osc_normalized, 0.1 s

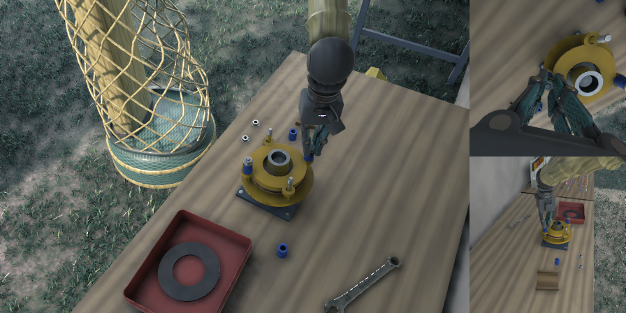R 695 -677 152, 0 1 -100, -98 -19 0, 13. Camera 626 -1288 815, -12 63 -77, 98 18 0

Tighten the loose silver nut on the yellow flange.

[0.006, 0.001, -0.001, -0.001, 0.003, -0.317, 1.00]
